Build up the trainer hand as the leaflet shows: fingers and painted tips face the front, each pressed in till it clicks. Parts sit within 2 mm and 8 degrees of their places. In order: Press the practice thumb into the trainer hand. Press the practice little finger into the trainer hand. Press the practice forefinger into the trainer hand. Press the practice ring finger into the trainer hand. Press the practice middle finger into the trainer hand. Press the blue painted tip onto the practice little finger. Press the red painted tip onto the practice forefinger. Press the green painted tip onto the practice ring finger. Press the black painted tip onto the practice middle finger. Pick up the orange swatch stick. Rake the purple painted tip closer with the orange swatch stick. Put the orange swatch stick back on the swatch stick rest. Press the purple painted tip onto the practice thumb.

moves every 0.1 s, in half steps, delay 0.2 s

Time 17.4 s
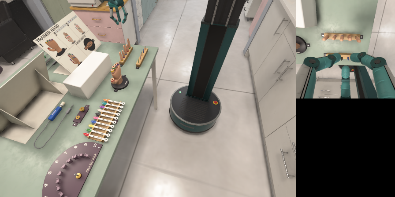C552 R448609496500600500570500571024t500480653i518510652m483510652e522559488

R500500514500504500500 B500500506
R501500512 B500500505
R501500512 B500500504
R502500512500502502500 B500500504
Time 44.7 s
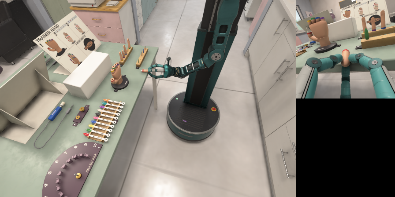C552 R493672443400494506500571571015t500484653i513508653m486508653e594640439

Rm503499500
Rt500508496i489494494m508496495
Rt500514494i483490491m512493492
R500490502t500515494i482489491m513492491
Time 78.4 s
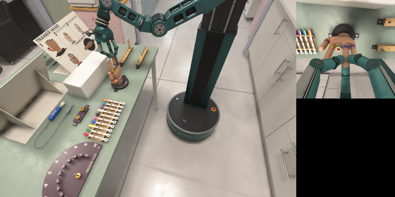C552 R442620422507600497572497569007t500489652i510506652m490506653e509593439

Rt499515492i481491488m522486484
Ri480489487m521488486
hold
hold
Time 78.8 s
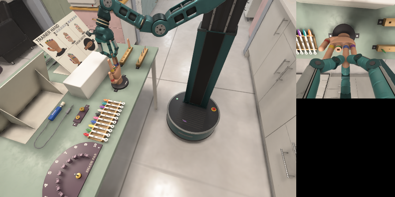C552 R442620422507600497572497569007t500489652i510506652m490506653e509593439

R500510500
R500500500
R500494500
R500492500
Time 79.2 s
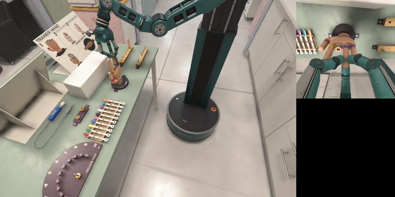C552 R442620422508600497572496569007t500489652i510506652m490506653e509593439

hold
hold
hold
Rt500510495i487493492m515492491
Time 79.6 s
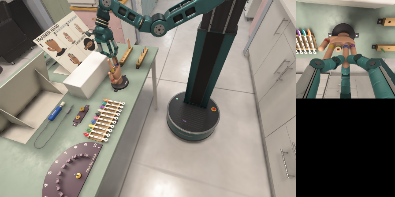C552 R442620422508600497572496569007t500489652i510506652m489506653e508593439

Rt500502499i497498498m504498498
Rt500499500i501500500m499500500
Rt500499500i501501500m499501500
Rt500498500i501501500m499501500
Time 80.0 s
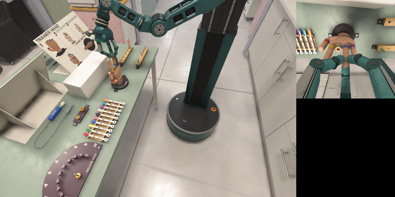C552 R442620422508600497572496569009t500488652i511506652m489506653e509593439

Rt500497499i502501499m499501499
Rt500493500i505503500m494504499
Ri505503500m495503499
hold
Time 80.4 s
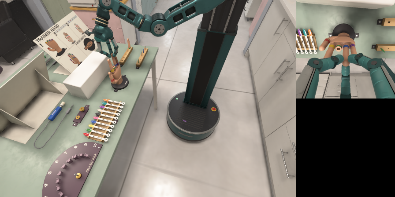C552 R442619422508600497572496569013t500486652i513507652m487508653e508592439

hold
R502496500
R502484500
R500472502
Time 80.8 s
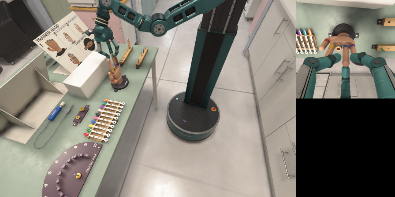C552 R442619422508600497572496569024t500480652i517510652m482510653e508592439

R501468514
R505470532500500502500
R506476556
R509488578
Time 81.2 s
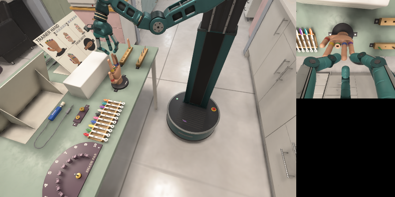C552 R443613425507600497572497569024t500480652i517510652m482510653e507590440

R510502594502500500500
R510514602502500502500
R510522602
R510528600500500502500
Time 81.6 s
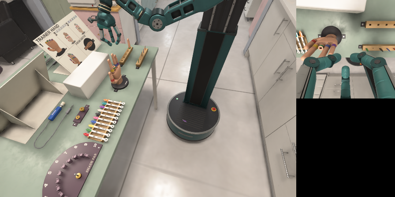C552 R444612442506600498572497569024t500480652i517510652m482510653e508590448

R510532598502500502500
R510534598502500504500
R510536598
R510538600502500502500
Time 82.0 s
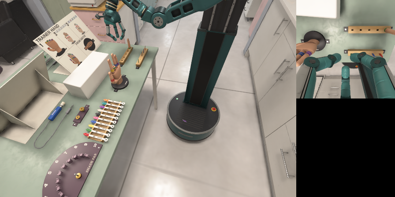C552 R447618464504600498572498569024t500480652i517510652m482510653e511593461

R510538598502500504500
R508540596502500504500
R508542594
R508546590502500502500
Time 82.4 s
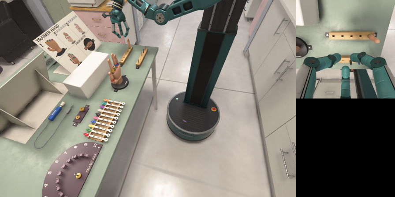C552 R449627487502600499572499569024t500480652i517510652m482510653e516594472

R509554582
R507558568502500504500
R504558546
R503550524
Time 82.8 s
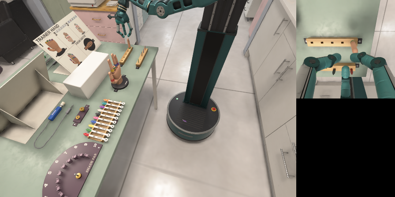C552 R451638506501600499572500569024t500480652i517510652m482510653e518590482

R502538508
R500524502
R498510500
hold
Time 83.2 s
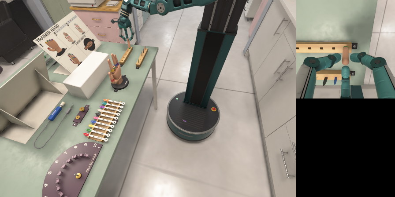C552 R452648510500600500572500569024t500480652i517510652m482510653e519587486

R500500500
hold
hold
hold
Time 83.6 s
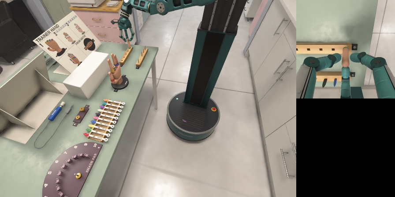C552 R451649510500600500572500569024t500480652i517510652m482510653e519587486

hold
hold
Rt500505500i496498500m505497500
hold
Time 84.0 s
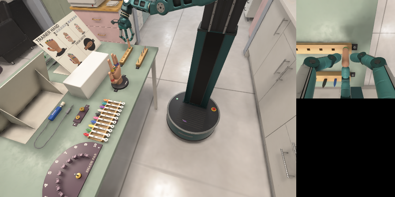C552 R451649510500600500572500569024t500480652i517510652m482510653e519587486

Rt500505500i496498500
Rt500505500i496498500m505497500
Rt500505500i496498500m505497500
Rt500505500i496498500m505497500
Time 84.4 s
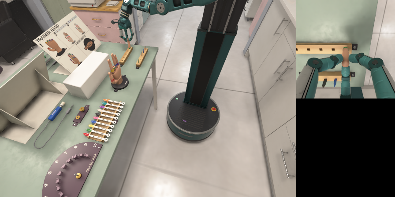C552 R451649510500600500572500569014t500485652i514508652m487508653e519587486

Rt500501500i499499500m502499499
Rt500506496i492495495m509495494
Rt500512493i485491490m516491489
Rt500517490i480488486m522487485
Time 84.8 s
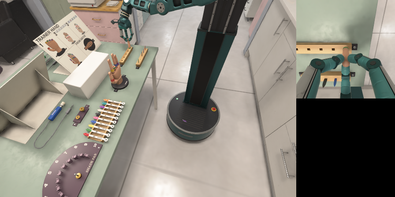C552 R451649510500600500572500569010t500488653i512507653m488507653e519587486

R500492500t500516491i481489487
R498480500
R496466494m521488486
R495454484
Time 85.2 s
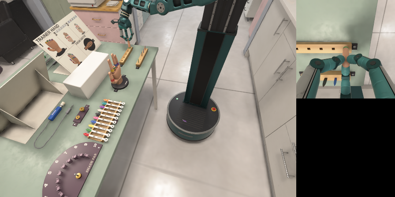C552 R452647510500600500572500569008t500489652i510506652m489507653e519587486

R493450464
R486446439
R481448423500500500500
R480454411
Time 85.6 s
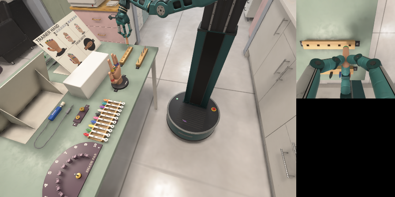C552 R450638505500600500572500569007t500489652i510506652m489506652e519589484

R478462407500500502500
R476466405
R476472403
R476476401
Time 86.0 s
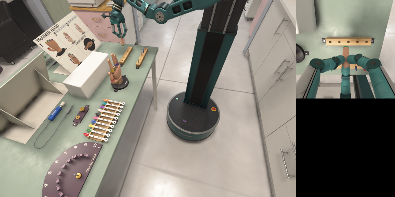C552 R445628485498600501572501569007t500489652i510506652m489506652e516593474

R476478399500500502500
R476478401
R478478401
R480478401
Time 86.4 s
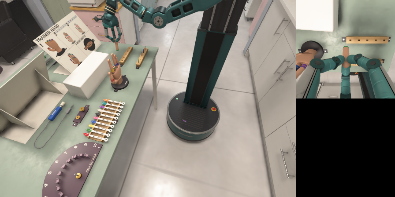C552 R439623463498600501572501569007t500489652i510506652m489506652e512594462

R482480399498500498500
R486478399
R492478400498500498500
R502478404498500496500
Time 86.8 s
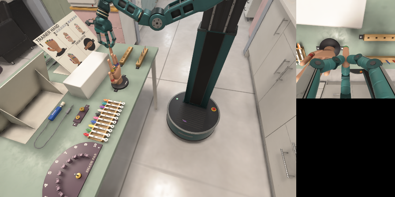C552 R435618441499600500572501569007t500489652i510506652m489506652e508590450

R513482416498500496500i482490489m521487486
R525486435498500496500
R530490455498500496500
R525494475500500496500
